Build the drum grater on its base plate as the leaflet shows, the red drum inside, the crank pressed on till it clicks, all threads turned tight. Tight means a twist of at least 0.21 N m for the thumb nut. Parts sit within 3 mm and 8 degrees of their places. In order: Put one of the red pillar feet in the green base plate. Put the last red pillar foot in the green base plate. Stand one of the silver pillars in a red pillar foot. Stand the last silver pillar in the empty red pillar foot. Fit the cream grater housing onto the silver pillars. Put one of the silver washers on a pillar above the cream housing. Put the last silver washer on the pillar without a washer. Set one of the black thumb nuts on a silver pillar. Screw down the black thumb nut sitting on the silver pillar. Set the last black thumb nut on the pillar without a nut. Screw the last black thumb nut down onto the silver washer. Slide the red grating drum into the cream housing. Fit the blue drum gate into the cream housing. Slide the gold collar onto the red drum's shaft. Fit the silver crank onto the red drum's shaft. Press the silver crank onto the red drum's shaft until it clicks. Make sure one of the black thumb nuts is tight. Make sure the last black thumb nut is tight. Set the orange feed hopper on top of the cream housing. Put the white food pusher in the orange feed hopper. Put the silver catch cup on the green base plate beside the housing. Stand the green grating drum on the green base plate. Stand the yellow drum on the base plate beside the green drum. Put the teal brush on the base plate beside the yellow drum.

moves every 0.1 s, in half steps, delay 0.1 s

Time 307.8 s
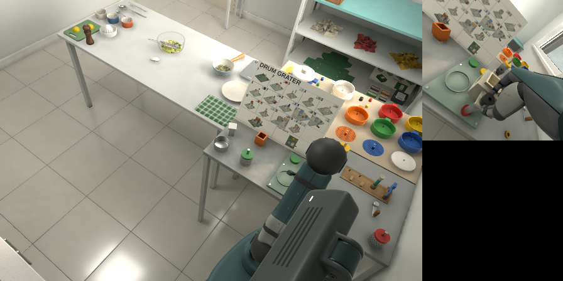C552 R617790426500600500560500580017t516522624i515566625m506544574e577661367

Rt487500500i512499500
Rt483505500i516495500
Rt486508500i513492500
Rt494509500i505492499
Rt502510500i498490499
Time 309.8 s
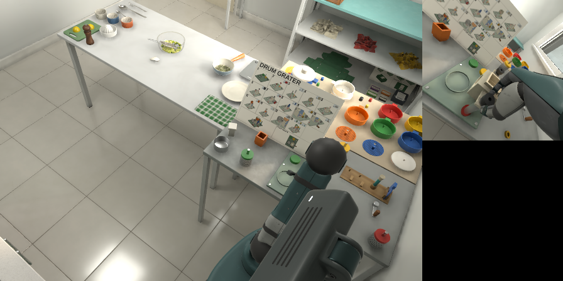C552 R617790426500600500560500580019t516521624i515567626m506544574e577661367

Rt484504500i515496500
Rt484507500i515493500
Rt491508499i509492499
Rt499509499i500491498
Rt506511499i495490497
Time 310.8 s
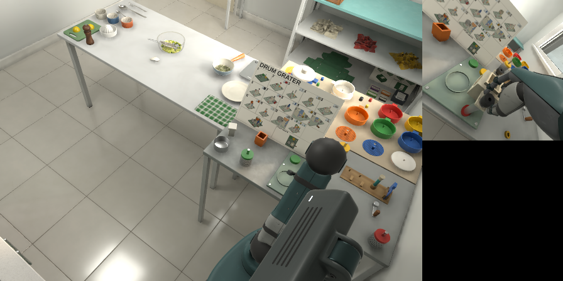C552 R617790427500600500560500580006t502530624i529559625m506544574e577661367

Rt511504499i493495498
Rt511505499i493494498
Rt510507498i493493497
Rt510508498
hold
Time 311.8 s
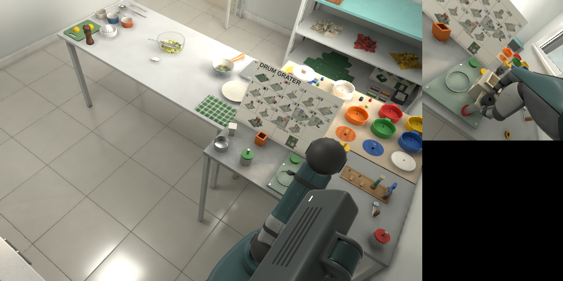C552 R617790427500600500560500580021t517520624i515567625m506544574e577661367

Rt483506500i516494500
Rt488508500i512492500
Rt496509499i504492499
Rt504511499i497490498
Rt507511499i494490498
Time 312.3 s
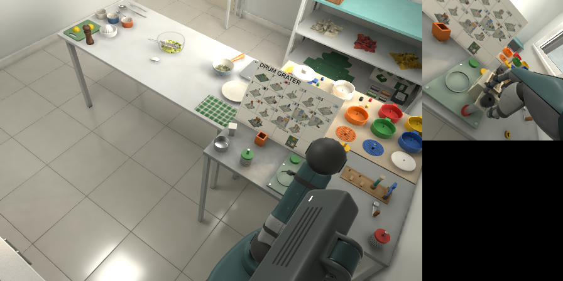C552 R617790427500600500560500580011t499526624i532561625m506544574e577661367

Rt507506500
Rt507504500i494494498
Rt508504500
Rt509504499i493495497
Rt511504498i493495497
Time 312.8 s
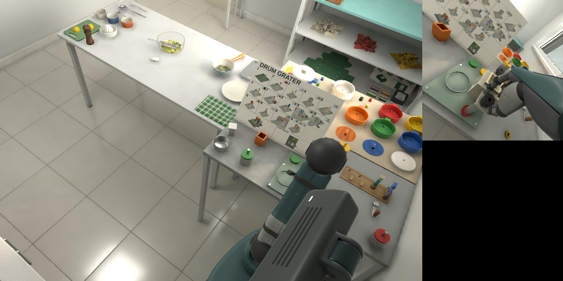C552 R617790427500600500560500580008t503529624i528559625m506544574e577661367

Rt511505498i492494497
Rt511506498i493493497
Rt510507498i494492498
Ri497492498
Rt504498500i497502500
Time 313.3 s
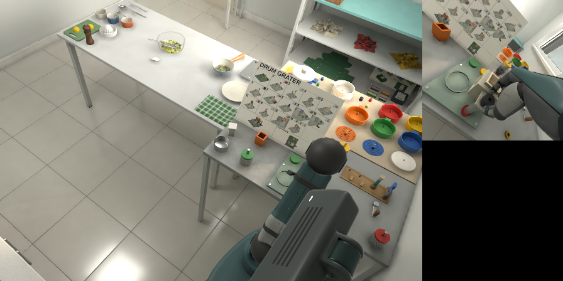C552 R617791427500600500560500580014t513524624i517563625m506544574e577661367

Rt503495500i499505500
Rt501495500i499505500
Rt496496500i504504500
Rt488500500i510500500
Rt483505500i515495500
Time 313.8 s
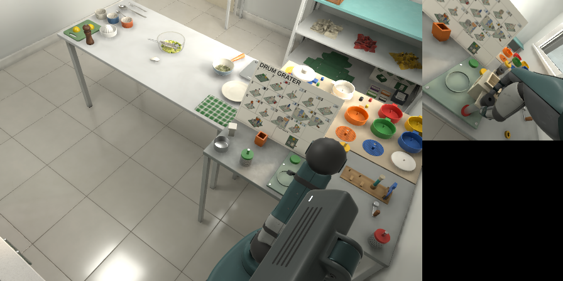C552 R617790427500600500560500580022t516519624i515568625m506544574e577661367

Rt484507500i514493500
Rt492508500i507492499
Rt501510500i499491499
Rt507511500i495489498
Rt509507500i495492498
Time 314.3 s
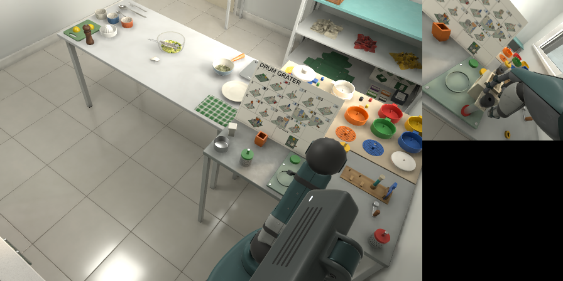C552 R617790427500600500560500580009t498527624i531560625m506544574e577661367

Ri495493498
Rt508504499
Rt509504499i494495497
Rt511504499i493495497
Rt512504499i492495497
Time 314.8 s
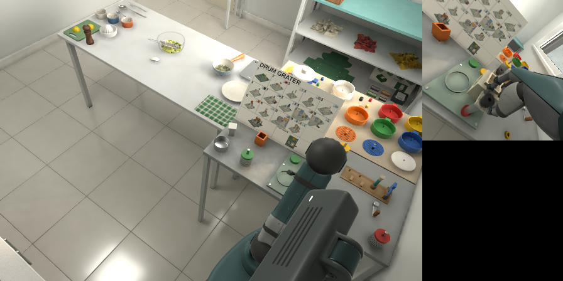C552 R617790427500600500560500580008t502529624i528559625m506544574e577661367

Rt512505499i492494498
Rt511507498i493493498
Rt510508498
Rt505499500i497500500
R500500500t504496500i499503500
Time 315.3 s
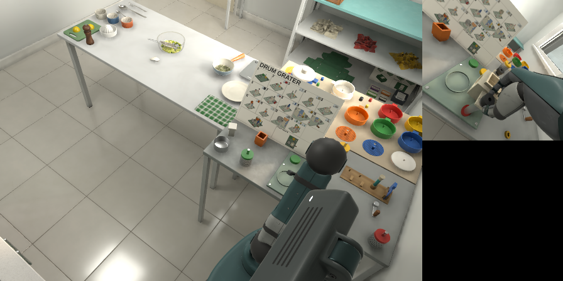C552 R617791427500600500560500580014t514525624i516564625m506544574e577661367

Rt502494500i499505500
Rt499496500i501504500
Rt491498500i507502500
Rt485503500i514497500
Rt483507500i516493500
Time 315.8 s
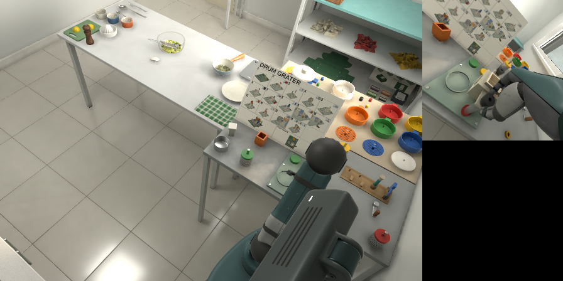C552 R617791427500600500560500580022t514519624i517569626m506544574e577661367

Rt489508499i511492499
Rt498509500i503491499
Rt505510499i496490498
Rt507511500i493490498
Rt507506500i494493498
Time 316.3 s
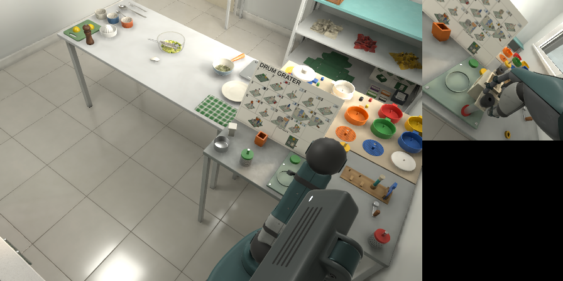C552 R617791427500600500560500580007t500529624i531558625m506544574e577661367

Rt508504500i495494498
Rt509504499i495494497
Rt510504499i494495497
Rt511504498i493495497
Rt511505498i492494497
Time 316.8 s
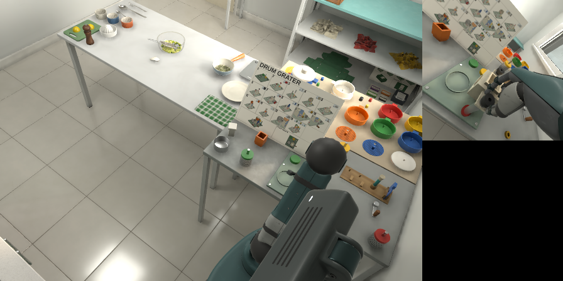C552 R617791427500600500560500580009t504528624i527560625m506544574e577661367

Rt511507498i492493498
Rt510508498
Rt508509498
Rt504498500i498502500
Rt503495500i499505500
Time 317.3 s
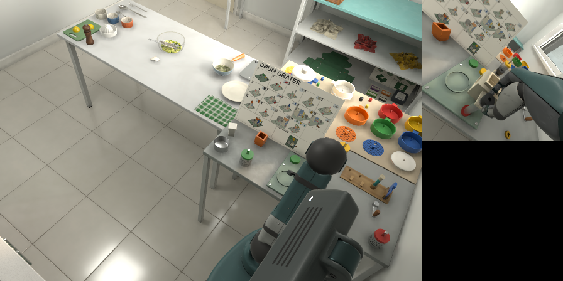C552 R617791427500600500560500580015t514524624i516564626m506544574e577661367

Rt501495500
Rt495497500i505503500
Rt487501500i512499500
Rt483505500i516495500
Rt487508500i513493500
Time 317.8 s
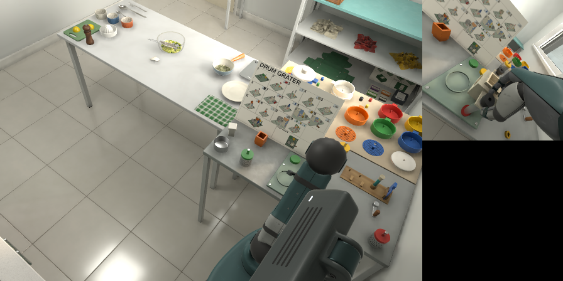C552 R617791427500600500560500580022t511519624i520568626m506544574e577661367

Rt494508500i505492499
Rt503510500i498490498
Rt507511499i494489497
Rt508507500i495492498
Ri495494498
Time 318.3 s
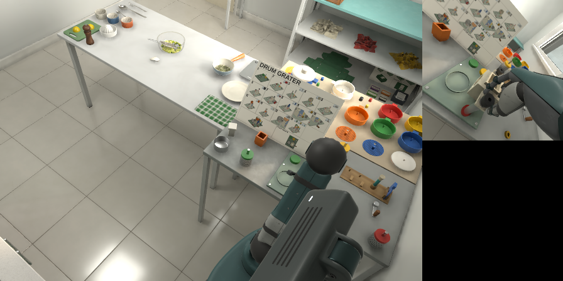C552 R617791427500600500560500580006t501530624i530558625m506544574e577661367

Rt508504499i495495498
Rt509504499i494495498
Rt510504498i493495497
Rt511505498i492495497
Rt511506498i492494497
